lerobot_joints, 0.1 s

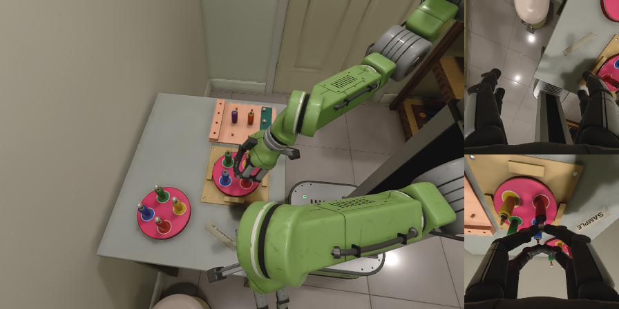R joints -43 -19 62 55 12 -92 -26, 477 87 104, 43 6 -90, -13 99 0, 6, tips 18 -11 145, 18 11 146, -18 5 143, -18 -5 143. L joints 21 -28 78 60 124 142 -145, 426 331 164, -1 0 -100, 37 -93 0, 126, tips 18 74 147, 18 -74 147, -18 -74 147, -18 74 147. Torso joints 800. Base. Camera 468 393 696, 6 -51 -86, -99 -11 -1
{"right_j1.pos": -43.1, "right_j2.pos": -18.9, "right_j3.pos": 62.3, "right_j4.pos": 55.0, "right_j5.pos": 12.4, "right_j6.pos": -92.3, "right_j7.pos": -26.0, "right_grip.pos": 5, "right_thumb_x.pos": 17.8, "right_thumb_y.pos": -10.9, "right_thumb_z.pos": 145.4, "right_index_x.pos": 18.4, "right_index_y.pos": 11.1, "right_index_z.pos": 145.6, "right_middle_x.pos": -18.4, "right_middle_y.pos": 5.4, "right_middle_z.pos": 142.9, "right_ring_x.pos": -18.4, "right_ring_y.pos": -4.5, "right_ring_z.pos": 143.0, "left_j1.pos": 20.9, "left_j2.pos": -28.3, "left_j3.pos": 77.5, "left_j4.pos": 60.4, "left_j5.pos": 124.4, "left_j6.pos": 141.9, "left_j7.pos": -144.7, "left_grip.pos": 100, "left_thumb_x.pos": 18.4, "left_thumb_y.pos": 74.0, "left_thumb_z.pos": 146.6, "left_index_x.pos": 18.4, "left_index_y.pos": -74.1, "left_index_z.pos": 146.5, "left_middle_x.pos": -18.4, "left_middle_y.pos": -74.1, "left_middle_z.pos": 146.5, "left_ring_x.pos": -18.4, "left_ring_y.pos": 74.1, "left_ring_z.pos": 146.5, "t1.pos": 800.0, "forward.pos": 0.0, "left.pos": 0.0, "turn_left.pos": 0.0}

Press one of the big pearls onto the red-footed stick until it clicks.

{"right_j1.pos": -43.1, "right_j2.pos": -19.2, "right_j3.pos": 62.6, "right_j4.pos": 55.2, "right_j5.pos": 12.5, "right_j6.pos": -92.7, "right_j7.pos": -25.9, "right_grip.pos": 0, "right_thumb_x.pos": 18.2, "right_thumb_y.pos": 10.5, "right_thumb_z.pos": 133.9, "right_index_x.pos": 18.4, "right_index_y.pos": -20.5, "right_index_z.pos": 126.9, "right_middle_x.pos": -18.4, "right_middle_y.pos": -18.6, "right_middle_z.pos": 128.4, "right_ring_x.pos": -18.4, "right_ring_y.pos": 19.4, "right_ring_z.pos": 127.9, "left_j1.pos": 20.9, "left_j2.pos": -28.5, "left_j3.pos": 77.7, "left_j4.pos": 60.5, "left_j5.pos": 124.3, "left_j6.pos": 142.0, "left_j7.pos": -144.8, "left_grip.pos": 100, "left_thumb_x.pos": 18.4, "left_thumb_y.pos": 74.0, "left_thumb_z.pos": 146.6, "left_index_x.pos": 18.4, "left_index_y.pos": -74.1, "left_index_z.pos": 146.5, "left_middle_x.pos": -18.4, "left_middle_y.pos": -74.1, "left_middle_z.pos": 146.5, "left_ring_x.pos": -18.4, "left_ring_y.pos": 74.1, "left_ring_z.pos": 146.5, "t1.pos": 799.8, "forward.pos": 0.1, "left.pos": 0.0, "turn_left.pos": 0.0}
